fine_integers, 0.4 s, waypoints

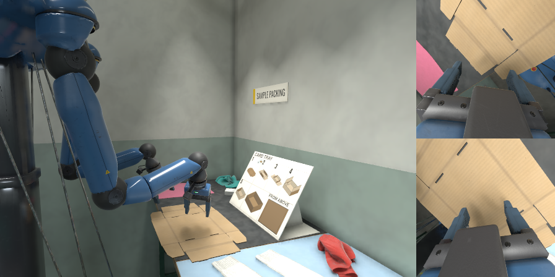R 478 -34 75, 9 28 -96, 84 -53 -8, 73. L 392 183 91, 33 10 -94, -78 -52 -34, 94. Base. Camera 155 -943 462, 38 92 -10, 93 -38 -1
47779,-3445,7504,-25624,-13880,-3129,7300,39199,18284,9052,-25151,13713,-3621,9400,0,0,0

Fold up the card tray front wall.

47400,-2841,6350,-23201,-16733,-3761,6501,35915,13614,8058,-22706,16466,-4408,9400,-8,-5,-1
